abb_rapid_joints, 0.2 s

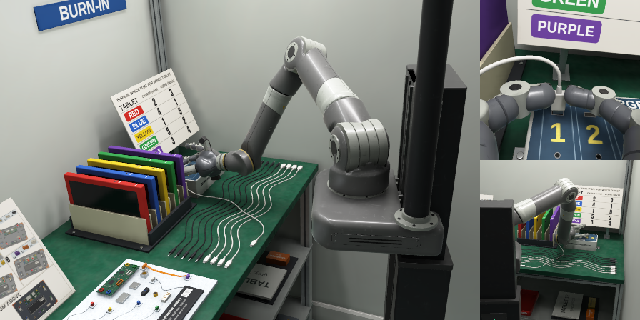R joints 68 64 27 107 -20 -63 91, 667 -410 109, 94 -26 -20, -25 -97 6, 8, tips 0 -17 159, 30 95 176, 0 14 161, -30 125 157. Torso joints 784. Base. Camera 108 1139 854, 19 -89 -41, -98 -18 -6
MoveAbsJ [68.4,64.0,27.5,107.5,-20.2,-63.3,90.8], vmax, fine, tool0;
g_MoveTo 7.8;
Set_thumb [0.0,-17.0,158.6];
Set_index [30.3,95.2,175.9];
Set_middle [0.0,14.2,160.8];
Set_ring [-30.3,124.5,157.2];
Set_torso [784.3];
Set_base [0.0,0.0,0.0];

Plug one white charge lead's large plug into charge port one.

MoveAbsJ [68.2,64.3,27.3,107.3,-19.8,-63.2,90.4], vmax, fine, tool0;
g_MoveTo 0.0;
Set_thumb [0.0,-2.4,149.4];
Set_index [30.3,95.0,175.9];
Set_middle [0.0,-7.9,147.2];
Set_ring [-30.3,123.6,157.6];
Set_base [0.1,0.0,0.0];
